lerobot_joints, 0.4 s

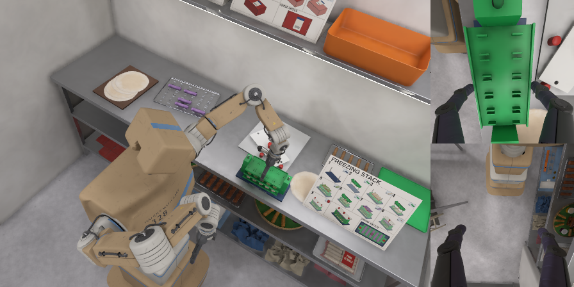R joints 136 -1 -103 107 -62 39 113, 283 -34 242, 0 0 -100, 0 100 0, 126, tips 0 -74 146, 0 74 147. L joints -34 125 6 104 -52 20 34, 318 511 97, -2 1 -100, 0 100 1, 101, tips 0 59 146, 0 -58 147. Torso joints 532. Base. Camera 470 -452 1414, -27 57 -78, 84 53 9
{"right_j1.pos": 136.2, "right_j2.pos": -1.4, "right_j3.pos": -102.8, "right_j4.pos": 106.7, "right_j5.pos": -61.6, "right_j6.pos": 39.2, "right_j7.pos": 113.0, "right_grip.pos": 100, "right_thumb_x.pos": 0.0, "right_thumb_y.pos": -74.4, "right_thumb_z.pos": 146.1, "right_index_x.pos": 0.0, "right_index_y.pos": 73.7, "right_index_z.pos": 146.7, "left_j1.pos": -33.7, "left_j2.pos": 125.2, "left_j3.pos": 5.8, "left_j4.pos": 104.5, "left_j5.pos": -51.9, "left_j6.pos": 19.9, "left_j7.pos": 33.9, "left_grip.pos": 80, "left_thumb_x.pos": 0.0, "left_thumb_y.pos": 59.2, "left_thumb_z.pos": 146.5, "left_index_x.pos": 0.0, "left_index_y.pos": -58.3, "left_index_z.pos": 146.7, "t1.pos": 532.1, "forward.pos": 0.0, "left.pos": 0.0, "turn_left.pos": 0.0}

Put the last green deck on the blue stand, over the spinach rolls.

{"right_j1.pos": 136.3, "right_j2.pos": -1.4, "right_j3.pos": -102.8, "right_j4.pos": 106.7, "right_j5.pos": -61.6, "right_j6.pos": 39.2, "right_j7.pos": 113.0, "right_grip.pos": 100, "right_thumb_x.pos": 0.0, "right_thumb_y.pos": -74.4, "right_thumb_z.pos": 146.1, "right_index_x.pos": 0.0, "right_index_y.pos": 73.6, "right_index_z.pos": 146.8, "left_j1.pos": -33.7, "left_j2.pos": 125.2, "left_j3.pos": 5.8, "left_j4.pos": 104.5, "left_j5.pos": -51.9, "left_j6.pos": 19.8, "left_j7.pos": 33.9, "left_grip.pos": 88, "left_thumb_x.pos": 0.0, "left_thumb_y.pos": 64.2, "left_thumb_z.pos": 146.5, "left_index_x.pos": 0.0, "left_index_y.pos": -63.4, "left_index_z.pos": 146.8, "t1.pos": 532.1, "forward.pos": 0.0, "left.pos": -0.1, "turn_left.pos": 0.0}
